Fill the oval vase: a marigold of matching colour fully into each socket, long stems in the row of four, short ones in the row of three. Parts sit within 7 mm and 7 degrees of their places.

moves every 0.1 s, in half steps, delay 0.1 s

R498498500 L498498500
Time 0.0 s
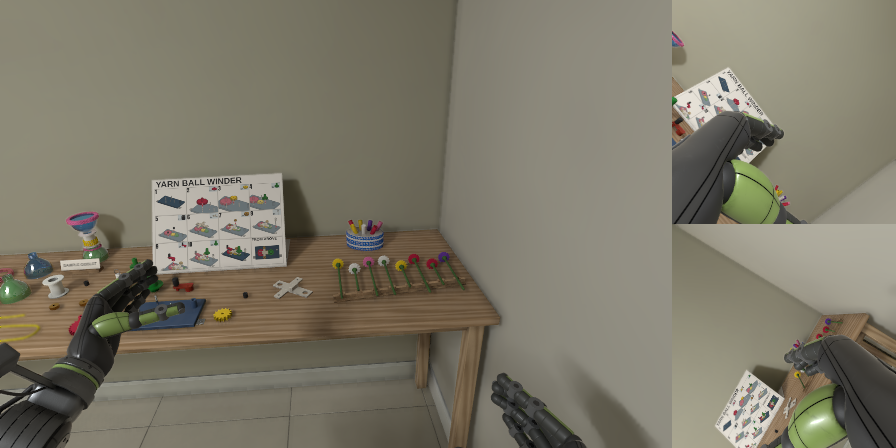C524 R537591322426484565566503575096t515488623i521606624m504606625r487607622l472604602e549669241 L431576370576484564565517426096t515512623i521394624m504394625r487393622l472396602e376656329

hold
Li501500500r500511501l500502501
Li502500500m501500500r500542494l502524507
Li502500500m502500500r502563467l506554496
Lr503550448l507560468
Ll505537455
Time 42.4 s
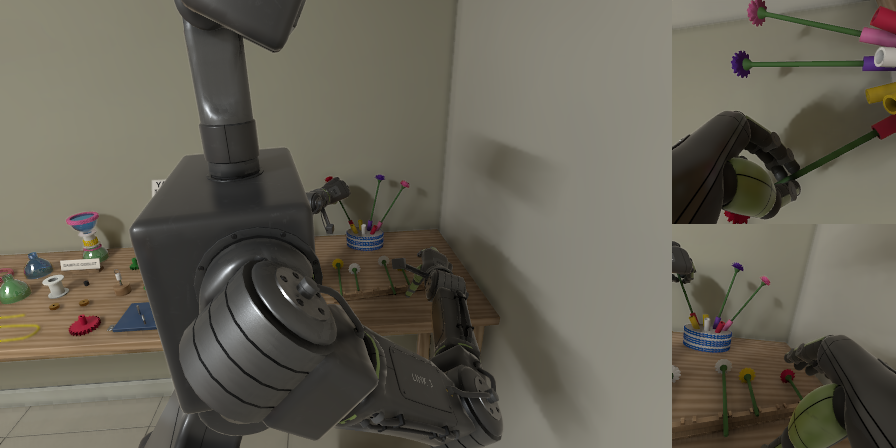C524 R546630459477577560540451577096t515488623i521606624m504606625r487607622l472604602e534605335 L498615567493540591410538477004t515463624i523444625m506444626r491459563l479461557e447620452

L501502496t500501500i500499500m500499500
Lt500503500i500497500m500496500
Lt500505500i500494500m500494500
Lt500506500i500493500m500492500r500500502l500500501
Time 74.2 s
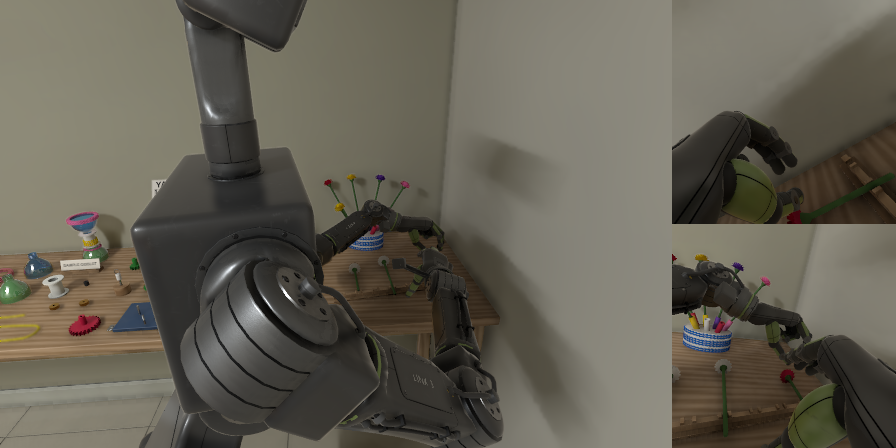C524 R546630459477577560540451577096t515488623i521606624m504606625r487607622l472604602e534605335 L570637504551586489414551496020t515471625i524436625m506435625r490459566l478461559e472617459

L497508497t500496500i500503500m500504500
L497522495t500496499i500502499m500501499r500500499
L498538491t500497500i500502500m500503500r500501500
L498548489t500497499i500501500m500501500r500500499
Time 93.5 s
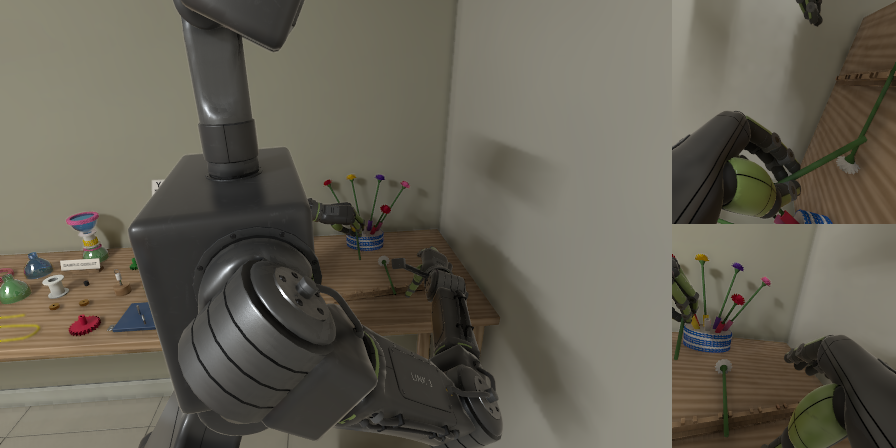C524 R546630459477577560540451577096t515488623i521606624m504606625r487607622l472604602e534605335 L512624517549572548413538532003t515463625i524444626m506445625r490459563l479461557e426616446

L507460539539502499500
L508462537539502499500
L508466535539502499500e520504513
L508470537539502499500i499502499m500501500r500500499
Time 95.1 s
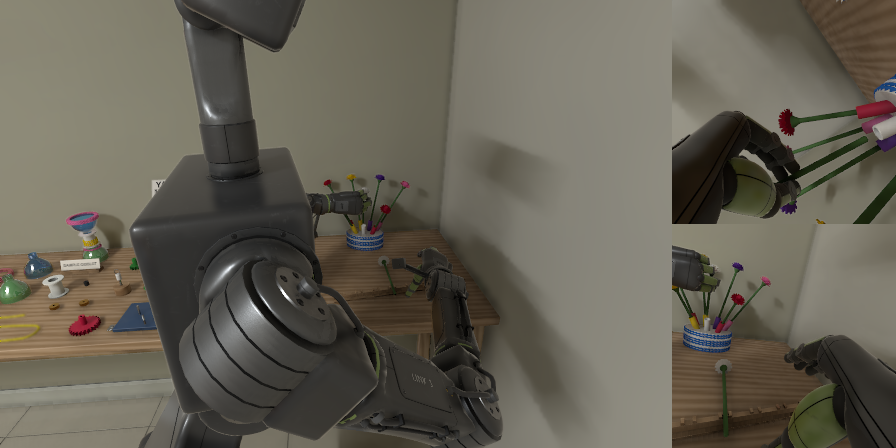C524 R546630459477577560540451577096t515488623i521606624m504606625r487607622l472604602e534605335 L519611545552505586415493552003t515463625i523444626m506444626r490459563l479461557e441619452

hold
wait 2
L500504498
L502510499498500501500
L502512499
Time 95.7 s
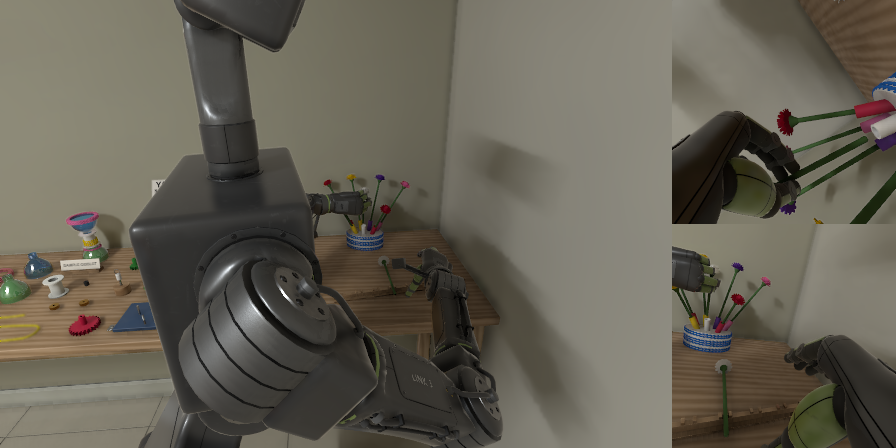C524 R546630459477577560540451577096t515488623i521606624m504606625r487607622l472604602e534605335 L519612546552505586415493552003t515463625i523444626m506444626r490459563l479461557e442619452

L500510500
L500508500
L500504500m500503499
hold
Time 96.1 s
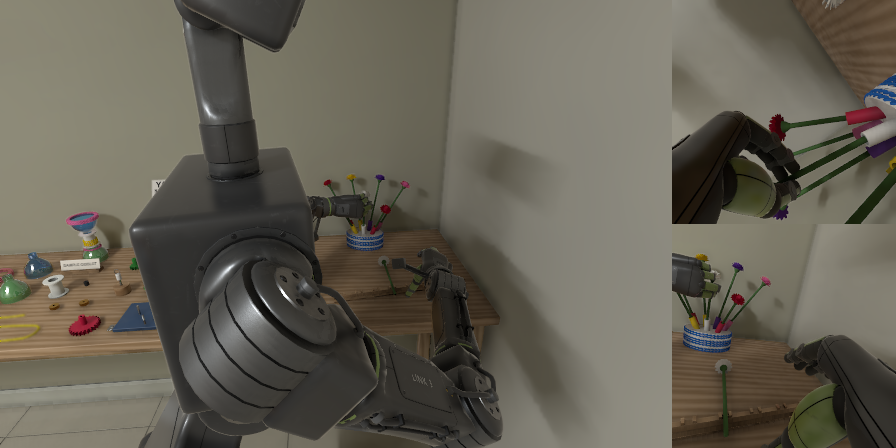C524 R546630459477577560540451577096t515488623i521606624m504606625r487607622l472604602e534605335 L520615546552506585415493552003t515463625i523444626m506444626r490459563l479461557e442619452

hold
hold
hold
hold
L497496497
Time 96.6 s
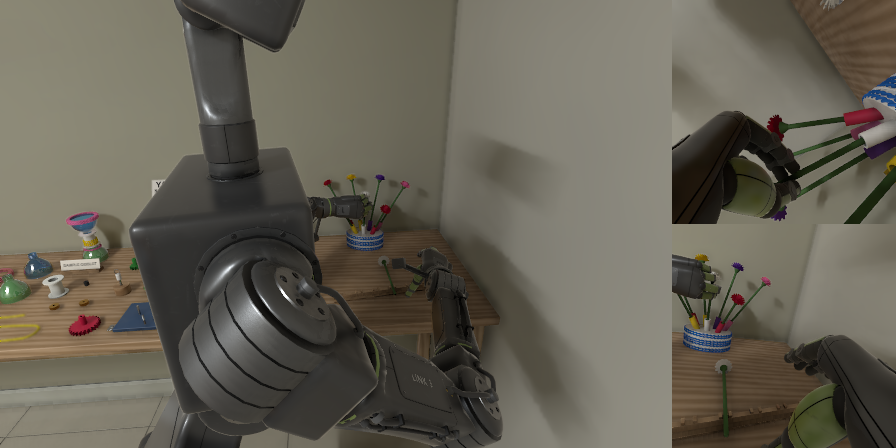C524 R546630459477577560540451577096t515488623i521606624m504606625r487607622l472604602e534605335 L520615546552506585415494552003t515463625i523445625m507445626r490459563l479461557e443619452

hold
hold
hold
L497506495
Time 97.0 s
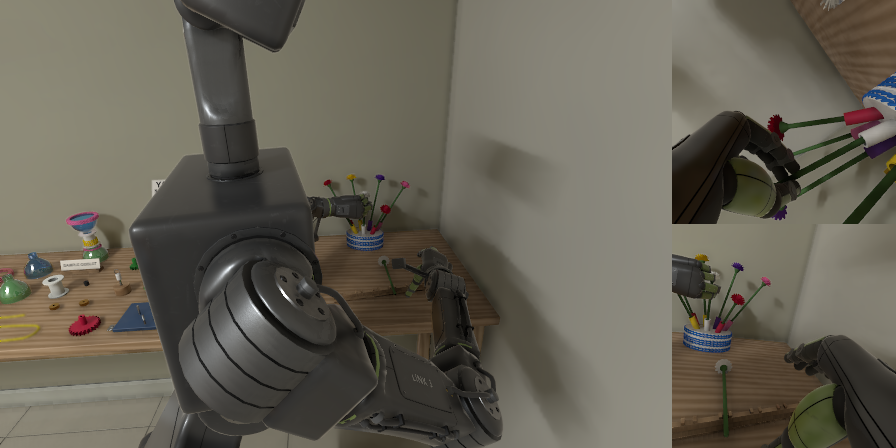C524 R546630459477577560540451577096t515488623i521606624m504606625r487607622l472604602e534605335 L520615546552506585415493552003t515463625i523445625m507445626r490459563l479461557e442619452

L493516494
L494524492t500497499
L494524492
L495520495i500501500m500502499r500500501
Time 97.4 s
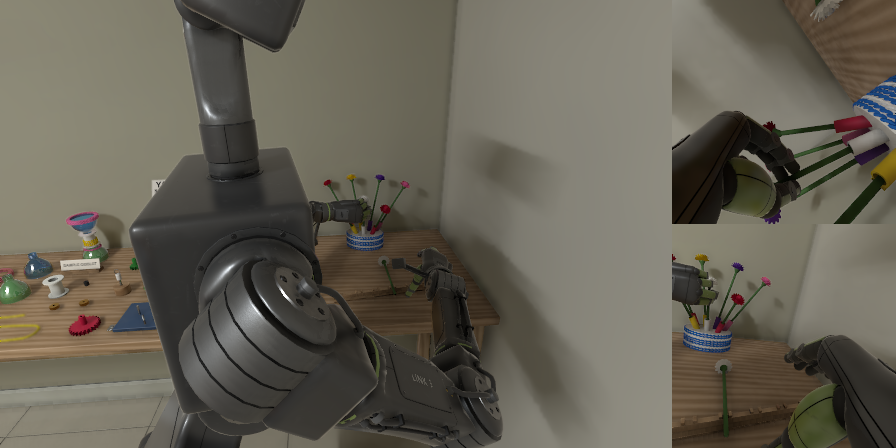C524 R546630459477577560540451577096t515488623i521606624m504606625r487607622l472604602e534605335 L519620545552506585415493552003t515463625i523445625m507445626r490459563l479461557e443621450

L497514497t500498499m500501499
L499508498t500499500r499500500
L500502498t500501500i500499500m500499500r500500499
Lt500503500i500497500m500497500
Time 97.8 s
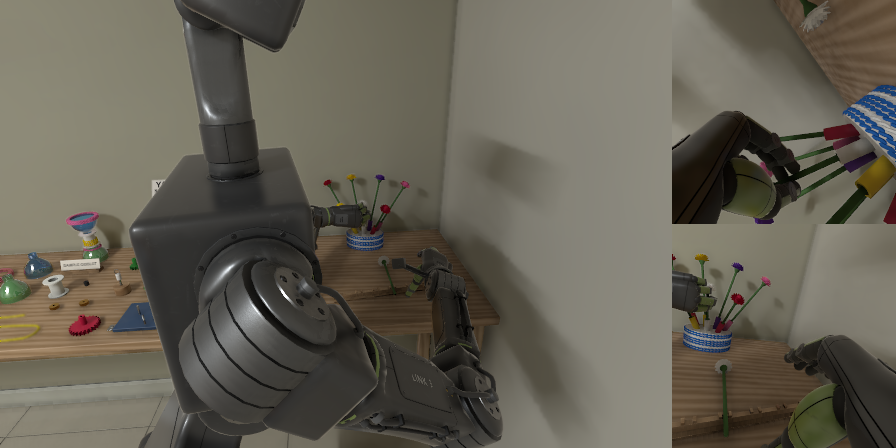C524 R546630459477577560540451577096t515488623i521606624m504606625r487607622l472604602e534605335 L519623545552506585415493552004t515464625i524445626m507445625r490459563l479461557e444621449

Lt500505500i500494500m500494501
Lt500507500i500492500m500491500r500500502l500500501
Lt500505500l500500502
Lt500502500
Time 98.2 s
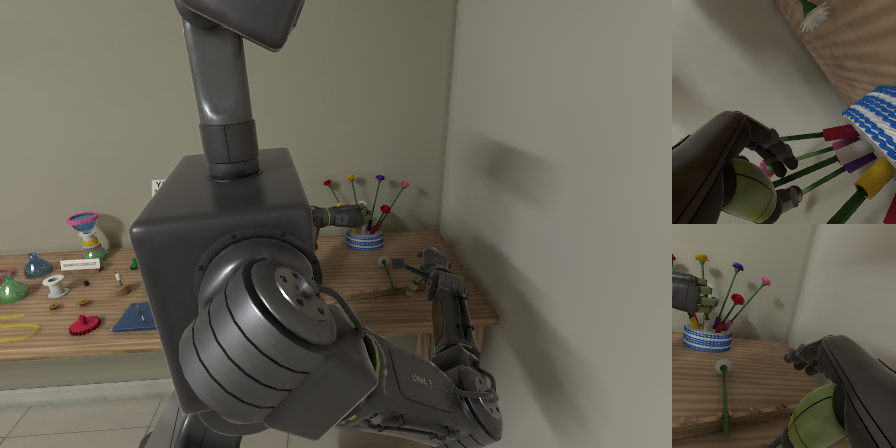C524 R546630459477577560540451577096t515488623i521606624m504606625r487607622l472604602e534605335 L519623545552506585415493552017t515470625i524437626m507437626r490459564l478461557e444621449

Lm500499500r500500502
Ll500500501
hold
hold
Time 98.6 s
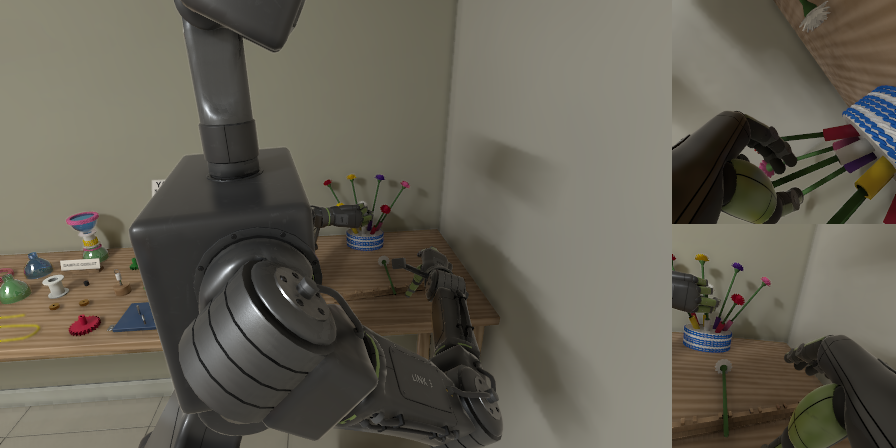C524 R546630459477577560540451577096t515488623i521606624m504606625r487607622l472604602e534605335 L519623545552506585415493552020t515471625i524435626m507435626r490459566l478461559e444621449

L494498492
L489500485
L482504473e492510473
L476502463
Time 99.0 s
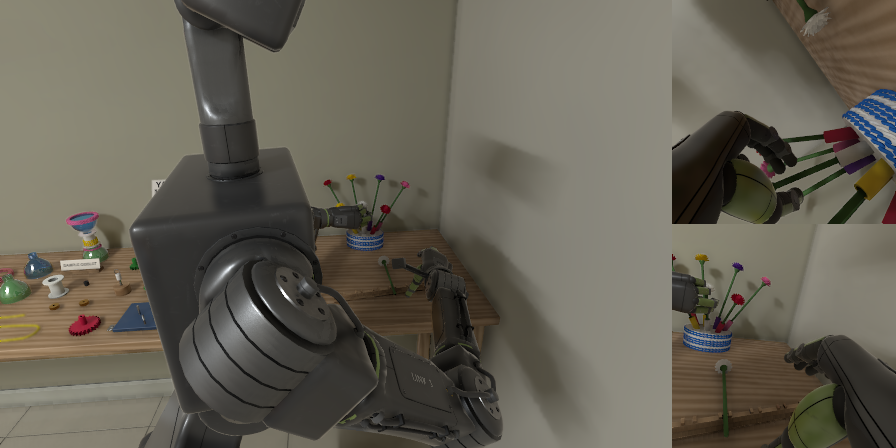C524 R546630459477577560540451577096t515488623i521606624m504606625r487607622l472604602e534605335 L517623542552506585415493552020t515471625i524435626m507435626r490459566l478461559e442622446

L471496456
L468484453
L467470449
L467458447
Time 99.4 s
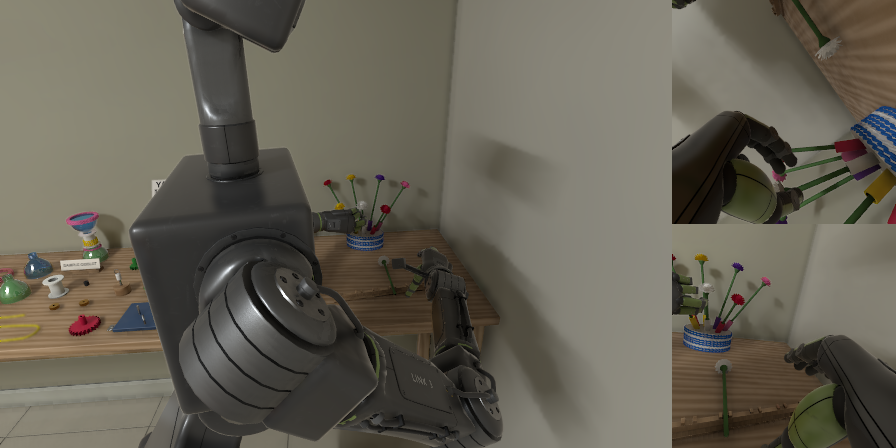C524 R546630459477577560540451577096t515488623i521606624m504606625r487607622l472604602e534605335 L511621532552506585415494552020t515471625i524435626m507435626r490459566l478461559e436623437

L469454449
L472456454
L479466466
L487478478502500500500
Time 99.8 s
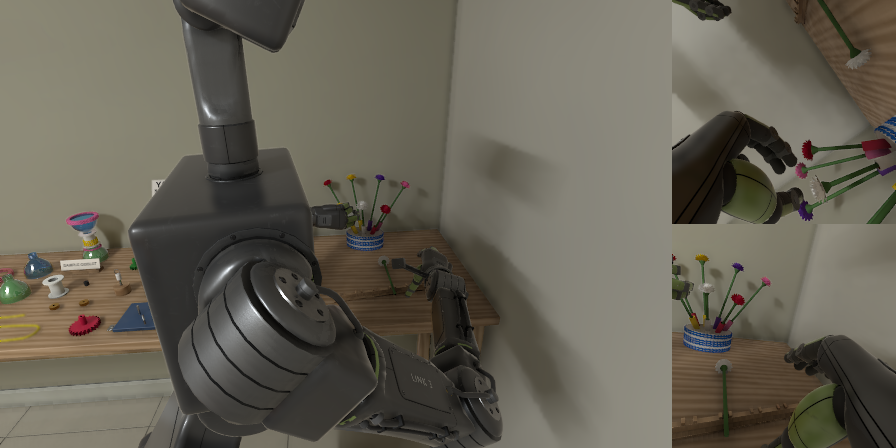C524 R546630459477577560540451577096t515488623i521606624m504606625r487607622l472604602e534605335 L505612523551506586415494552020t515471625i524435626m507435626r490459566l478461559e428621430

L493490488
hold
L500496498
hold
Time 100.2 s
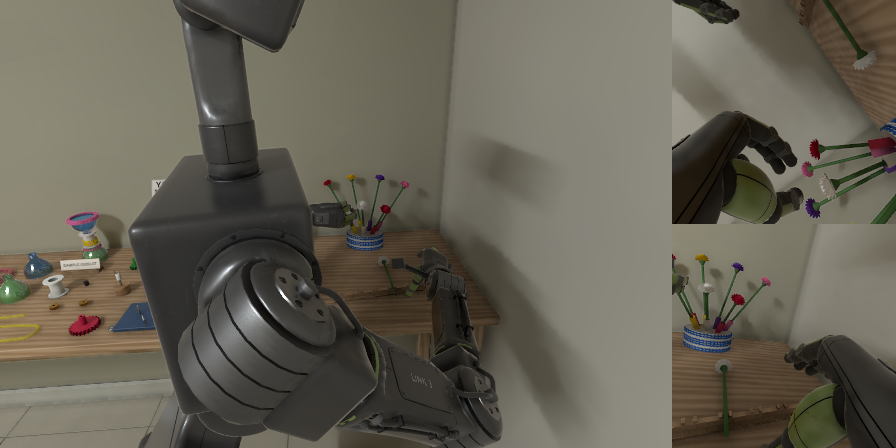C524 R546630459477577560540451577096t515488623i521606624m504606625r487607622l472604602e534605335 L504611522551506586415493552020t515471625i524435626m507435626r490459566l478461559e427621429

hold
hold
hold
hold
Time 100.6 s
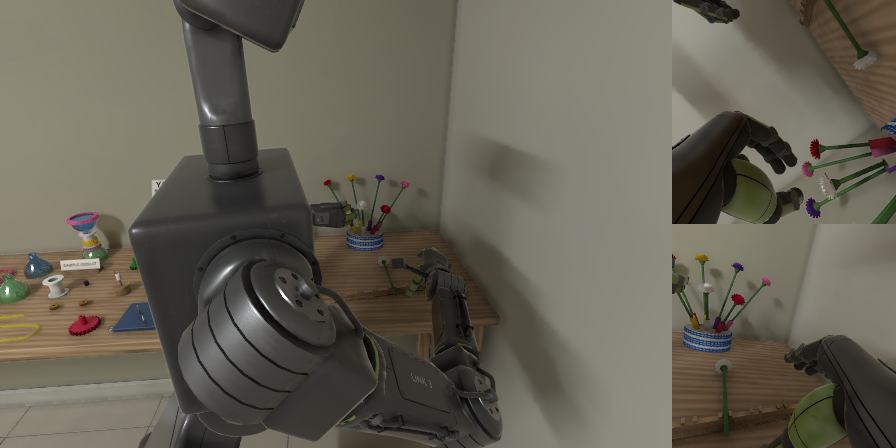C524 R546630459477577560540451577096t515488623i521606624m504606625r487607622l472604602e534605335 L504611522551506586415493552020t515471625i524435626m507435626r490459566l478461559e427621429

hold
hold
hold
hold
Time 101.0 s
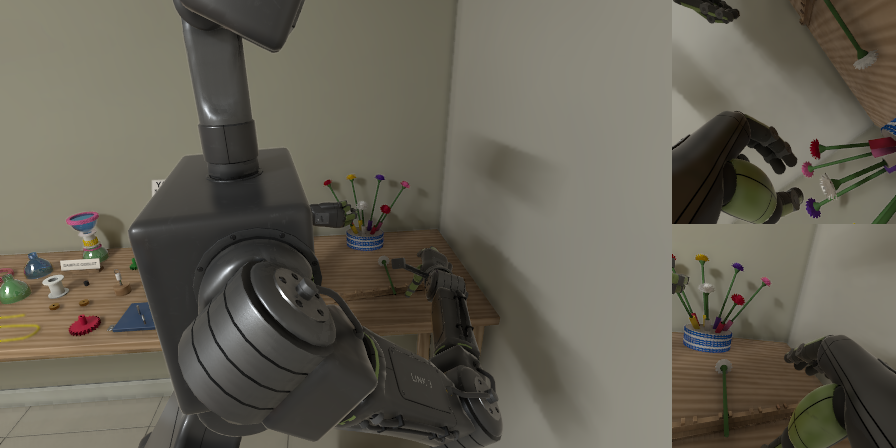C524 R546630459477577560540451577096t515488623i521606624m504606625r487607622l472604602e534605335 L504611522551506586415493552020t515471625i524435626m507435626r490459566l478461559e427621429

done
